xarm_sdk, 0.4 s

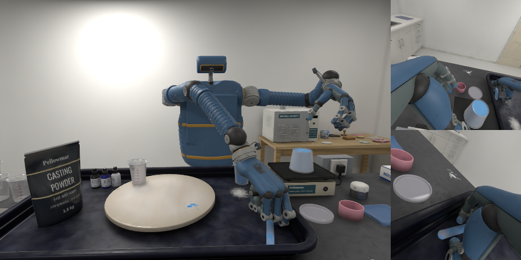R 908 128 6, 3 2 -100, 89 46 4, 26, tips 30 39 175, 31 112 178, 11 70 120, -18 65 107. L 582 496 316, 18 -62 -76, -94 -35 5, 110, tips 26 -7 198, 37 -142 200, 7 -143 199, -22 -143 194. Camera 1577 -138 452, -98 2 -18, 2 100 -1
right.set_servo_cartesian([908.3, 127.9, 5.6, 177.7, -0.3, 117.5])
right.set_gripper_position(145)
right.move_thumb(29.6, 38.6, 175.5)
right.move_index(30.5, 111.5, 178.0)
right.move_middle(10.7, 70.0, 119.9)
right.move_ring(-18.4, 64.5, 106.7)
left.set_servo_cartesian([582.2, 495.6, 316.2, 175.9, -40.0, -67.0])
left.set_gripper_position(607)
left.move_thumb(26.4, -6.9, 198.0)
left.move_index(37.2, -142.5, 199.8)
left.move_middle(7.1, -142.7, 199.5)
left.move_ring(-21.6, -143.1, 193.5)

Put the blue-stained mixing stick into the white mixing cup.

right.set_servo_cartesian([907.9, 126.8, 3.6, 177.6, -0.3, 117.5])
right.set_gripper_position(101)
right.move_thumb(29.6, 45.1, 176.2)
right.move_index(31.5, 104.9, 178.4)
right.move_middle(10.7, 70.0, 120.0)
right.move_ring(-18.3, 64.1, 107.0)
left.set_servo_cartesian([582.5, 495.7, 315.9, 175.9, -40.0, -67.0])
left.set_gripper_position(608)
left.move_index(37.1, -142.6, 199.8)
left.move_middle(7.2, -142.7, 199.6)
left.move_ring(-21.6, -143.3, 193.5)
